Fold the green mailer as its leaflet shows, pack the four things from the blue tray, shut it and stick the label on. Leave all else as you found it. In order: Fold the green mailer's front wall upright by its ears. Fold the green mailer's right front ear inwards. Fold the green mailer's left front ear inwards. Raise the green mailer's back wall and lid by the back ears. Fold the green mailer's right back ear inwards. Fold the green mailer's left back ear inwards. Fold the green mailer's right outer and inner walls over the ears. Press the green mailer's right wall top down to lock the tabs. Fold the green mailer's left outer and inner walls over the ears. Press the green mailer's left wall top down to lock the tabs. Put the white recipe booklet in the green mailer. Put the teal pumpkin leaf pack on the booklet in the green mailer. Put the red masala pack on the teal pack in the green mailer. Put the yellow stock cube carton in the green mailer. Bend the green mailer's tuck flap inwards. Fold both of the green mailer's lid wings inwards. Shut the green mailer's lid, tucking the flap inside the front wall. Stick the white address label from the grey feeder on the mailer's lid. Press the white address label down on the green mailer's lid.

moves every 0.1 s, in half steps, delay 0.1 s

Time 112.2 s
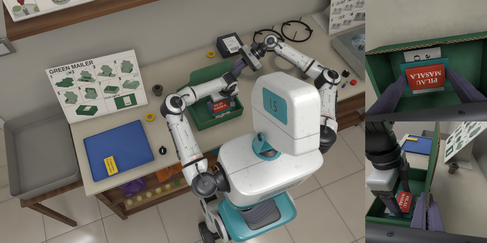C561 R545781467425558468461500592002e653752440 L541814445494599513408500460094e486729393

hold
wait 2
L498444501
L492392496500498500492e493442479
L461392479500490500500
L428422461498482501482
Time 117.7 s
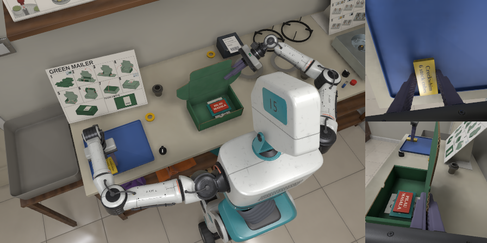C561 R545781467425558468461500592002e653752440 L408819366506599487591500541046e438743308

hold
hold
L500500500500500500492
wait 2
L510452505500508500500
L527410510500522500500
L551420519500546500500
L573454528500566500500
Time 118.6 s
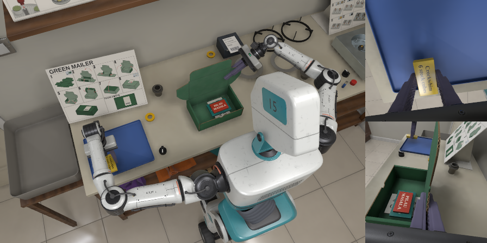C561 R545781467425558468461500592002e652752440 L410812367505599487593500537043e438743307

L581476534497576499500
L583484533497578499500
L584488535499576498500
L584490535501576497500
L584490535499576498500
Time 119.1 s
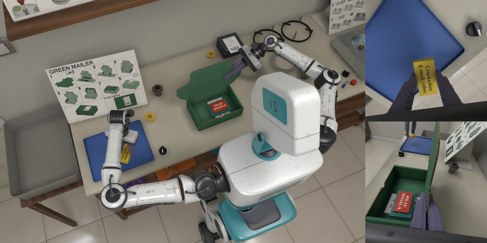C561 R545781467425558468461500592002e653752440 L432801376494599487594501467043e438740310

L584490535499576498500e499476534
L584490535499576498500e500474538
L582488536501576497500e503472539
L584490535499576498500
L584490537499576498500
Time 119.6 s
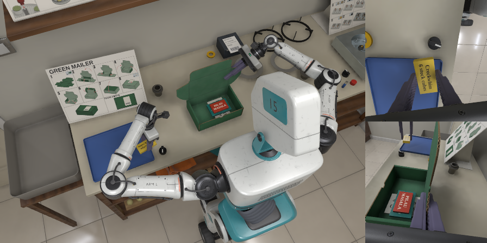C561 R545781467425558468461500592002e653752440 L452799385487599492554500416043e438734320

L585490539499576498500
L585490539499576498500
L585490545501576497500e516470562
L583490552501576497500e523468568
L583490565500574500500e529472579
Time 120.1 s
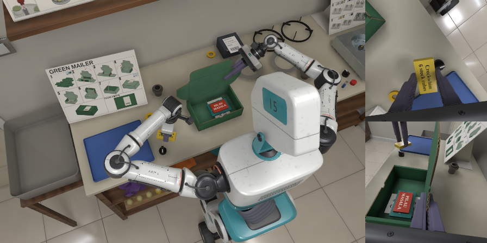C561 R545781467425558468461500592002e653752440 L478796397486599503477499403043e441726336

L584494580500574500500e534482588
L579496592501572497500e542486589
L577496597501568497500
L580498595502560499500
L583504590502548499500
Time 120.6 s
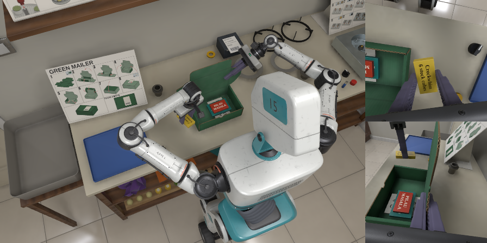C561 R545781467425558468461500592002e653752440 L500794419491599510420499440043e452721360

L578528575502526499500
L566558554502508499500
L537592530504502499500e528536541
L510608511
L498584501
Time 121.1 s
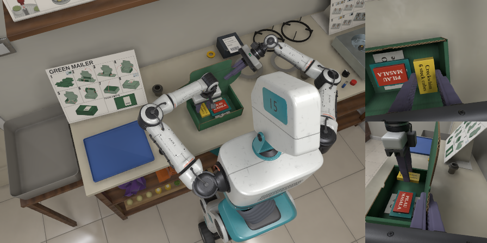C561 R545781467425558468461500592002e653752440 L519806436494599512408499461043e466727380

L497548499
L497520499
L497512499498498501510
hold
hold
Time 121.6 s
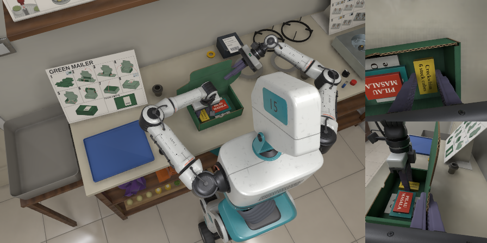C561 R546781467425558468461499592002e653752440 L519818436495599513408500461043e466732382

hold
hold
hold
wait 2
L498498501
hold
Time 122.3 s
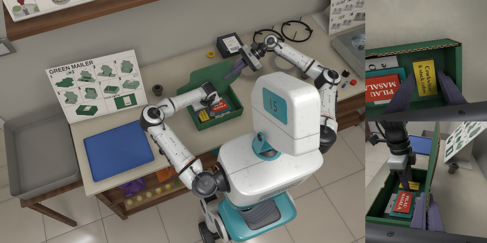C561 R545781467425558468461500592002e653752440 L519819436494599513408500460054e466733382

hold
hold
L500446500
L497392499499498498496
L494372489501484489500
L489380480499464477489
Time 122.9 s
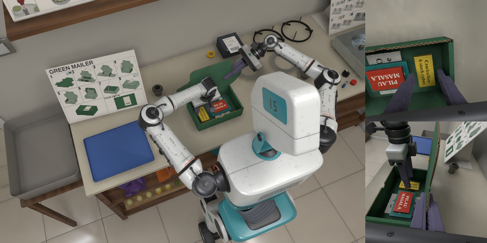C561 R545781467425558468461500592002e653752440 L518807436495599513409500460054e465728380

L480408471496438461500e446478432
L473438463492418450496e431498413
L468456462487410448500
L468464468481408449500
L470466474473408450500
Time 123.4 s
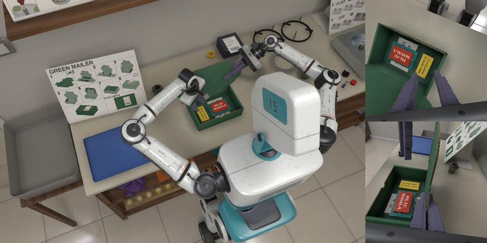C561 R545781467425558468461500592002e653752440 L513785429520597513445522420039e450724360

L470466479466410450500
L467466484461414452500e473516439
L468466487456416451497e480514446
L468466494453418453500e485514456
L470466497448420452500e489510461
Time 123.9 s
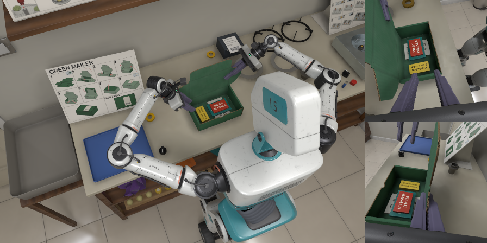C561 R545781467425558468461500592002e653752440 L504775423553583518540493409039e441730341

L472466505444422451500
L472466511439426451500
L474468517435432450500
L477466520432436449500
L482468527430438448500e502498506
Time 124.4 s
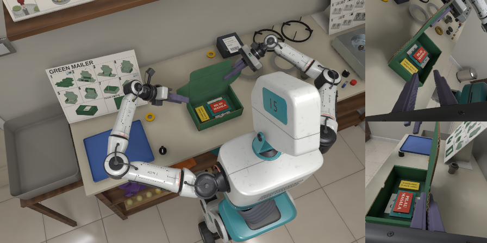C561 R545781467425558468461500592002e653752440 L496765424574564523568431475036e439732335

L483468531428442448500
L484468535427446446500
L489474537425448445500
L496478539421452446500
L506482542419456447500e505494521
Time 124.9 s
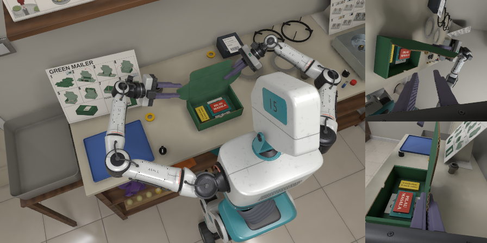C561 R545781467425558468461500592002e653752440 L491757433586540531517420558036e439733338

L515488546418462443500e508494529
L527492548420468443500
L551504552432476453500
L570508552449482467500
L551506533473490482500
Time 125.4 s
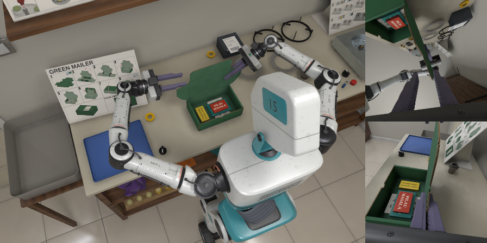C561 R545781467425558468461500592002e653752440 L498754446591520537465486593036e442732346

L518502511
hold
hold
L500500500500500500500
L503500501500500500489
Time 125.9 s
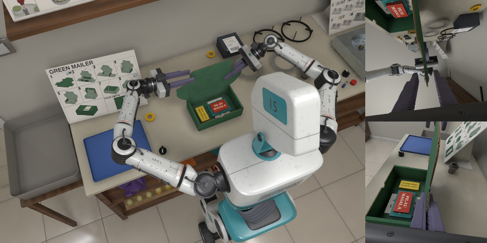C561 R545781467425558468461500592002e653752440 L505755450590518539461500592036e443733350

L512502504
L523504507500500500478
L528504509
L527504510502500499487
L516504505
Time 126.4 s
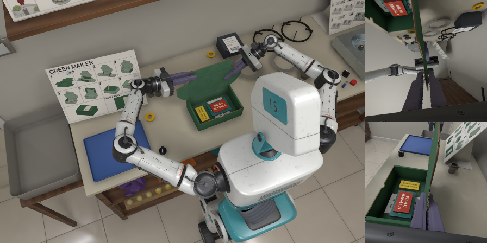C561 R545781467425558468461500592002e653752440 L510756452591517539461500592004e444733351

L508504499503500501500
L509504495520500510500
L511506488542500520500
L513510483564500527500e484518463
L513514481579500535500
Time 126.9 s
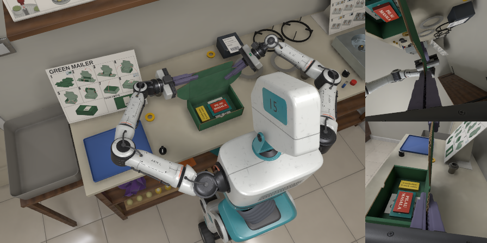C561 R546781468425558468461499592002e653752440 L511756451589516543461476589002e442734349

L515520480589500540500
L513524481596500542500
L510530486601500544500
L509532491602500546500
L505534496602500546500e501564491
